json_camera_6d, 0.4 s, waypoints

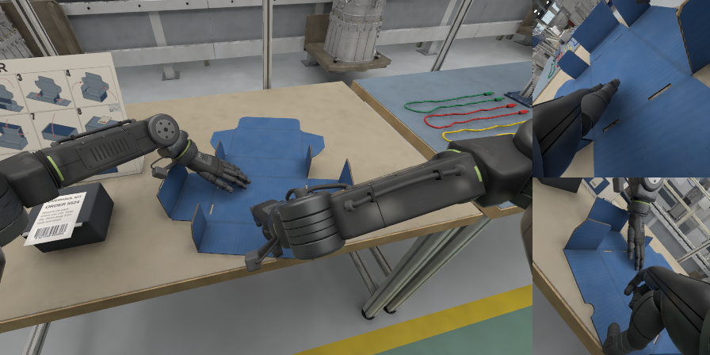R -2 118 491, -1 69 73, -44 -66 61, 29, tips 13 11 91, 13 68 91, 5 37 63, -9 34 56, -18 32 50. L -137 33 653, -4 70 72, -100 3 -8, 26, tips 46 -87 63, 22 -121 81, 3 -131 82, -15 -122 82, -34 -104 71. Base. Head 0 45. Camera 474, 0 -71 -70
{"right": {"position": [-0.002, 0.118, 0.491], "rotation": [-0.897, 0.313, -0.313, -0.443, -0.657, 0.610], "gripper": 0.029, "thumb": [0.013, 0.011, 0.091], "index": [0.013, 0.068, 0.091], "middle": [0.005, 0.037, 0.063], "ring": [-0.009, 0.034, 0.056], "little": [-0.018, 0.032, 0.050]}, "left": {"position": [-0.137, 0.033, 0.653], "rotation": [0.078, 0.716, -0.694, -0.996, 0.029, -0.082], "gripper": 0.026, "thumb": [0.046, -0.087, 0.063], "index": [0.022, -0.121, 0.081], "middle": [0.003, -0.131, 0.082], "ring": [-0.015, -0.122, 0.082], "little": [-0.034, -0.104, 0.071]}, "base": [0.000, 0.000, 0.000], "head": [0.002, 0.781]}

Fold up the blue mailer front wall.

{"right": {"position": [-0.008, 0.146, 0.526], "rotation": [-0.914, 0.283, -0.289, -0.402, -0.723, 0.562], "gripper": 0.029, "thumb": [0.013, 0.011, 0.090], "index": [0.013, 0.068, 0.092], "middle": [0.005, 0.037, 0.063], "ring": [-0.009, 0.035, 0.056], "little": [-0.017, 0.033, 0.050]}, "left": {"position": [-0.140, 0.047, 0.664], "rotation": [0.076, 0.697, -0.713, -0.988, -0.045, -0.149], "gripper": 0.011, "thumb": [0.047, -0.088, 0.063], "index": [0.023, -0.117, 0.085], "middle": [0.001, -0.101, 0.105], "ring": [-0.015, -0.119, 0.084], "little": [-0.034, -0.104, 0.071]}, "base": [0.000, 0.000, 0.001], "head": [0.002, 0.781]}
